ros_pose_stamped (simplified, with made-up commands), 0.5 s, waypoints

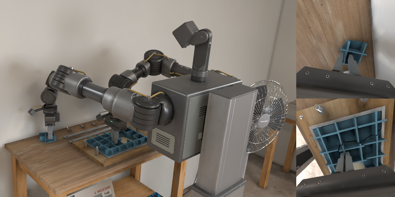R 417 99 47, 0 0 -100, 100 -1 0, 3. L 666 298 31, 0 0 -100, 87 -48 0, 17. Base. Camera -739 1078 808, 66 -67 -33, -69 -72 8
right_pose: {position: {x: 0.4167, y: 0.0988, z: 0.0469}, orientation: {x: 0.710, y: 0.704, z: -0.001, w: 0.002}}
right_gripper: {position: 0.0028}
left_pose: {position: {x: 0.6658, y: 0.2984, z: 0.0309}, orientation: {x: 0.862, y: 0.508, z: 0.001, w: 0.001}}
left_gripper: {position: 0.0167}
base: {forward: 0.0000, left: 0.0000, turn_left: 0.000}

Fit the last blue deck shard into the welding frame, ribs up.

right_pose: {position: {x: 0.4161, y: 0.1002, z: 0.0467}, orientation: {x: 0.710, y: 0.704, z: 0.000, w: 0.002}}
right_gripper: {position: 0.0000}
left_pose: {position: {x: 0.6655, y: 0.2983, z: 0.0441}, orientation: {x: 0.861, y: 0.508, z: 0.001, w: 0.001}}
base: {forward: 0.0002, left: 0.0000, turn_left: 0.000}
